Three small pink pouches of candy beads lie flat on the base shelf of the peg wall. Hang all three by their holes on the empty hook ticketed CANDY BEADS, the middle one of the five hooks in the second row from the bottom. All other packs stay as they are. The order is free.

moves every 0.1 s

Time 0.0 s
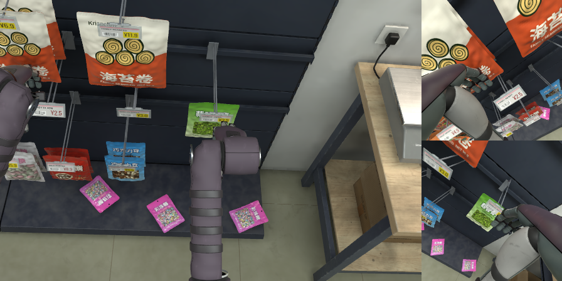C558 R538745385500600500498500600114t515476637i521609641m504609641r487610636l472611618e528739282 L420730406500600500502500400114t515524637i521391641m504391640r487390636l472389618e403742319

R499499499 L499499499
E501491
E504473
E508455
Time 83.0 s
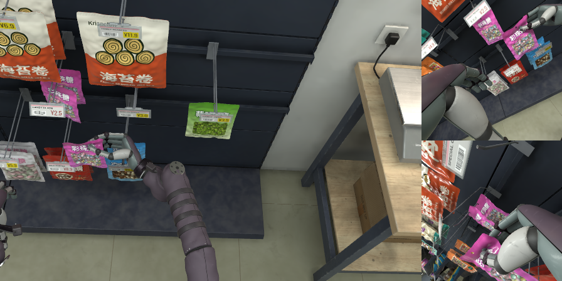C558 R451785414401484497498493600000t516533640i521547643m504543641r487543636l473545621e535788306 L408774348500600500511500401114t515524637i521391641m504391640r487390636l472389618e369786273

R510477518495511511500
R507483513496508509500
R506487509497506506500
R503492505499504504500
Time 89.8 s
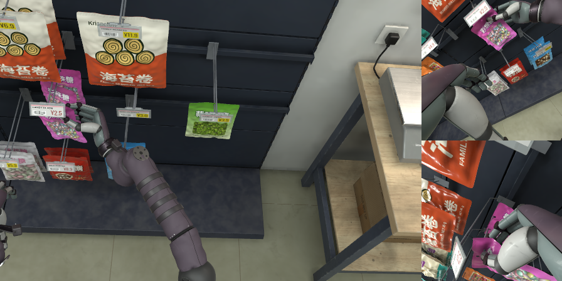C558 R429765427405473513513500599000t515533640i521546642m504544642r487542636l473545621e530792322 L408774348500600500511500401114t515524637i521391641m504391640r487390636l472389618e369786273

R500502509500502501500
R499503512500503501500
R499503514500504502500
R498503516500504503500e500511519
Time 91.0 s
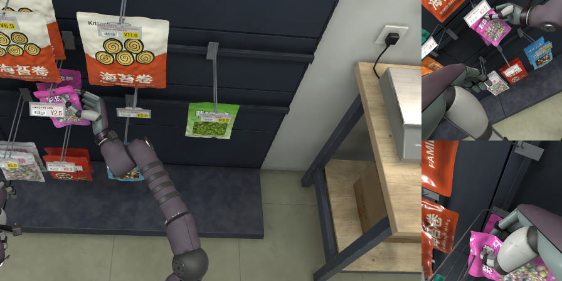C558 R429767441409466524525500597000t517533640i522549643m504547643r487543636l473545621e525796332 L408774348500600500511500401114t515524637i521391641m504391640r487390636l472389618e369786273

hold
hold
hold
hold
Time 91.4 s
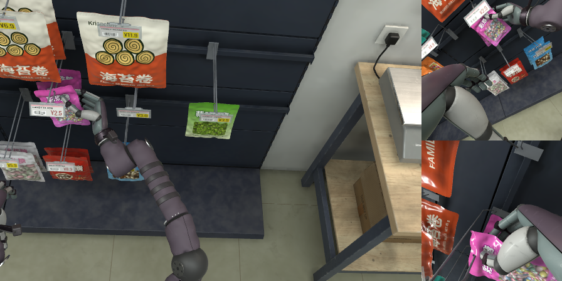C558 R429767441409466524526500597000t517533640i522549643m504547643r487543636l473545621e525795331 L408774348500600500511500401114t515524637i521391641m504391640r487390636l472389618e369786273

hold
hold
hold
hold
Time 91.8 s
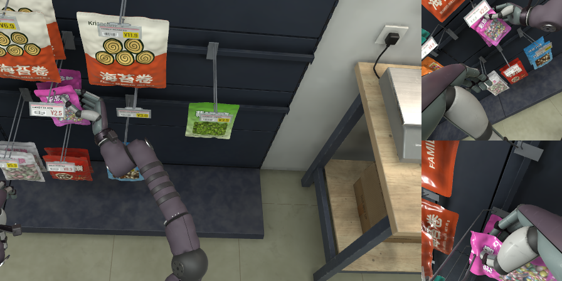C558 R429767441409466524526500597000t517533640i522549643m504547643r487543636l473545621e525795331 L408774348500600500511500401114t515524637i521391641m504391640r487390636l472389618e369786273

hold
hold
hold
Rt498511497i499491495m500494496l500501500
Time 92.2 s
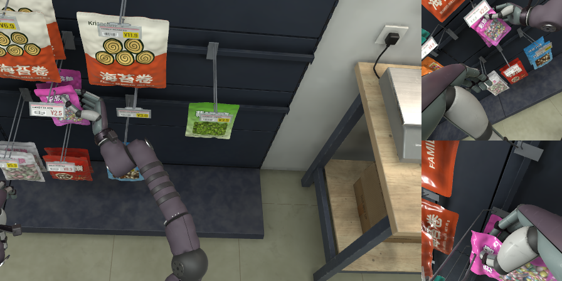C558 R429767441409466524526500597000t517533640i522549643m504547643r487543636l473545621e525795331 L408774348500600500511500401114t515524637i521391641m504391640r487390636l472389618e369786273

Rt498505499i499497497m500499497r500505500l500506500
Rt497497499i499504497m500507497r500510500l500509500
Rt498494500i499508498m501511498r500509499l500513500
Rt499492500i500509499r500510500
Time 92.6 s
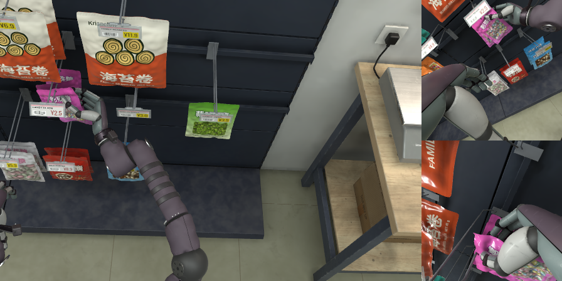C558 R429767441409466524526500597007t515531639i521553640m504553640r487551636l473554621e525795331 L408774348500600500511500401114t515524637i521391641m504391640r487390636l472389618e369786273

Rt500496500i500505500l500506500
hold
hold
R501500499t500496500i500504500m500504500r500504500l500505500
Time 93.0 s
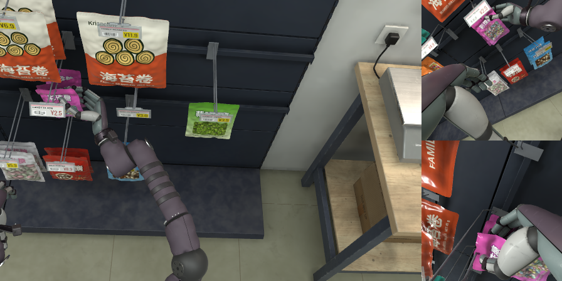C558 R429767441409466524526500597016t515527639i521558640m504558640r487558636l473560621e525795331 L408774348500600500511500401114t515524637i521391641m504391640r487390636l472389618e369786273

R505502499
R510503498
R516505496
R520506494
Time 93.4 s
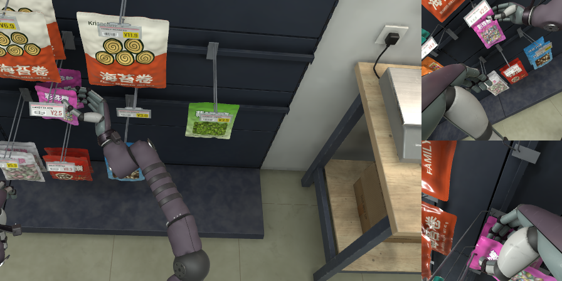C558 R431768441409466524526500597023t515523639i521561640m504561640r487562636l473565621e527795330 L408774348500600500511500401114t515524637i521391641m504391640r487390636l472389618e369786273

R522507493
R522507491
R523507488
R524508483t500490500i500510500m500510500r500510500l500509500
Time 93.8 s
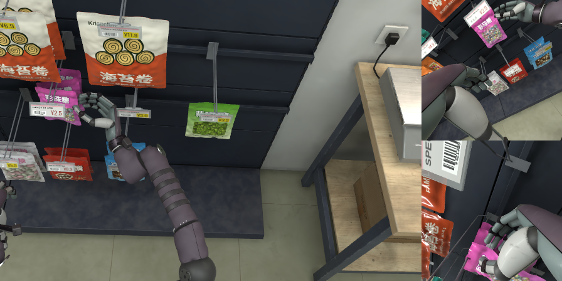C558 R440771438409466525526500597024t515523639i521562640m504562640r487562636l473565621e531793324 L408774348500600499511499401114t515524637i521391641m504391640r487390636l472389618e369786273

R526510476t500478500i500521500m500522500r500521500l500517500
R528511470t500479500i500520500m500519500l500515501
R529513465m500511500r500512500l500513499
R529514461l500507499
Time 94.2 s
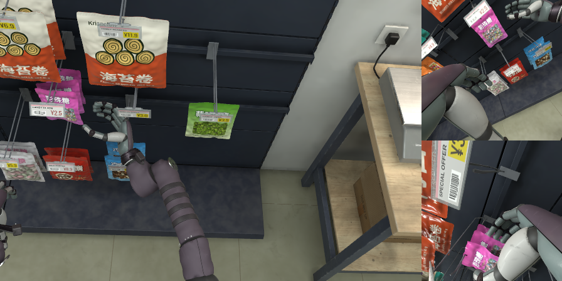C558 R450775429409466525526500597068t515500639i521583640m504583640r487583636l473584621e533788310 L408774348500600499511499401114t515524637i521391641m504391640r487390636l472389618e369786273

R528515458
R526515455m500501500
R523515454
R519513456
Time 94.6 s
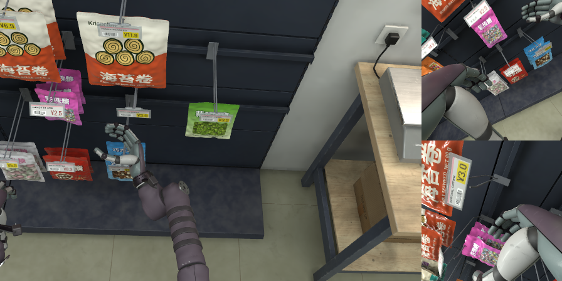C558 R460781413409466525526501596070t515499639i521584640m504584641r487585636l472588621e529783291 L408774348500600499511499401114t515524637i521391641m504391640r487390636l472389618e369786273

R514511463
R508507473e484496472
R504504485
hold
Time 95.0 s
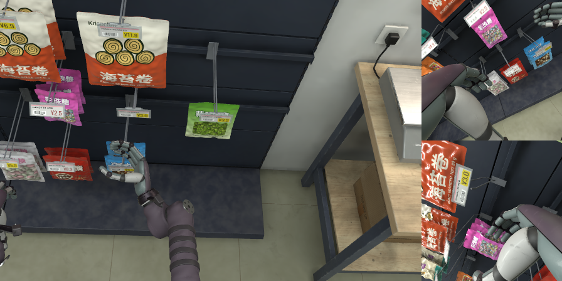C558 R464784403409466525526500597070t515499639i521584640m504585641r487585636l472588621e523781279 L408774348500600500511500401114t515524637i521391641m504391640r487390636l472389618e369786273

hold
hold
hold
hold
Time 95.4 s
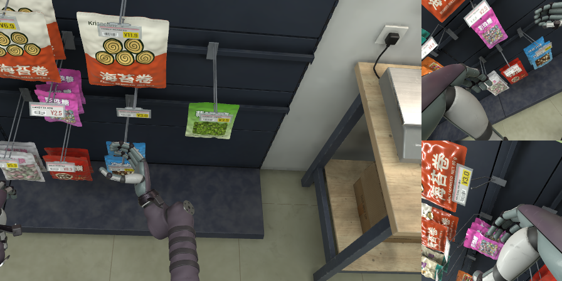C558 R464784402409466524526500597070t515499639i521584640m504585641r487585636l472588621e523781279 L408774348500600500511500401114t515524637i521391641m504391640r487390636l472389618e369786273

hold
hold
hold
hold
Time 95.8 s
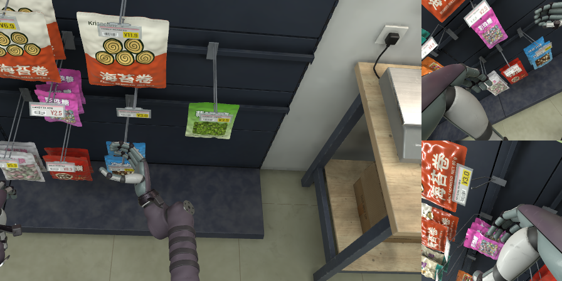C558 R464784402409466524526500597070t515499639i521584640m504585641r487585636l472588621e523781279 L408774348500600500511500401114t515524637i521391641m504391640r487390636l472389618e369786273

hold
hold
hold
hold
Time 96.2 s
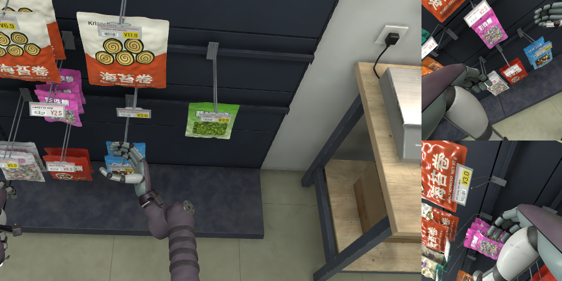C558 R464784402409466524526500597070t515499639i521584640m504585641r487585636l472588621e523781279 L408774348500600500511500401114t515524637i521391641m504391640r487390636l472389618e369786273

done
